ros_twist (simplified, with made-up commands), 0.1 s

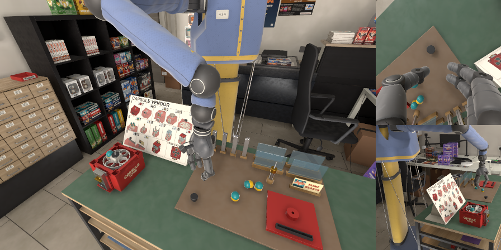R 781 -184 137, 0 -2 -100, -89 -45 1, 39, tips 0 -31 176, 15 30 178, -15 30 178. Base. Camera 1244 -208 650, -84 -4 -55, -3 100 -2

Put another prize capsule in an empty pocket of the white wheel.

twist: {linear: {x: 0.071, y: 0.265, z: -0.051}, angular: {x: -0.01, y: -0.01, z: 0.32}}
gripper: {position: 0.039}
thumb: {thumb_x: 0.000, thumb_y: 0.000, thumb_z: 0.000}
index: {index_x: 0.000, index_y: 0.000, index_z: 0.000}
middle: {middle_x: 0.000, middle_y: 0.000, middle_z: 0.000}
cmd_vel: {linear: {x: 0.000, y: 0.000}, angular: {z: 0.00}}
